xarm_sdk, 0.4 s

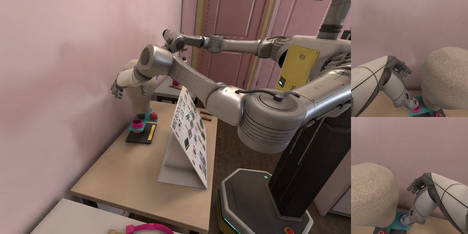R 785 -65 290, 11 55 -83, 98 -18 1, 74, tips 11 6 134, 25 95 136, 6 96 136, -11 97 131. L 791 152 289, 7 -58 -81, -99 -13 1, 74, tips 11 -6 134, 25 -96 136, 6 -96 135, -11 -96 132. Base. Camera 556 786 558, 7 -86 -50, -99 -11 5
right.set_servo_cartesian([784.9, -64.8, 289.5, 179.6, -34.3, 79.6])
right.set_gripper_position(604)
right.move_thumb(11.3, 6.0, 134.1)
right.move_index(25.5, 95.4, 135.8)
right.move_middle(6.3, 96.4, 135.6)
right.move_ring(-11.3, 96.6, 131.4)
left.set_servo_cartesian([791.1, 152.3, 288.8, 179.5, -35.9, -82.3])
left.set_gripper_position(609)
left.move_thumb(11.2, -5.5, 133.8)
left.move_index(25.5, -95.7, 135.9)
left.move_middle(6.2, -96.3, 135.4)
left.move_ring(-11.4, -96.3, 131.5)
base.move(0.0, 0.0, 0.0)

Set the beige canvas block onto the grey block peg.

right.set_servo_cartesian([782.0, -105.5, 319.5, 179.7, -34.3, 79.6])
right.set_gripper_position(608)
right.move_thumb(11.5, 5.8, 134.1)
right.move_index(25.2, 95.7, 135.9)
right.move_middle(6.2, 96.6, 135.6)
right.move_ring(-11.3, 96.8, 131.4)
left.set_servo_cartesian([789.6, 192.2, 318.2, 179.4, -35.9, -82.3])
left.set_gripper_position(613)
left.move_thumb(11.6, -5.8, 134.0)
left.move_index(25.2, -95.7, 136.0)
left.move_middle(6.1, -96.5, 135.4)
left.move_ring(-11.3, -96.2, 131.5)
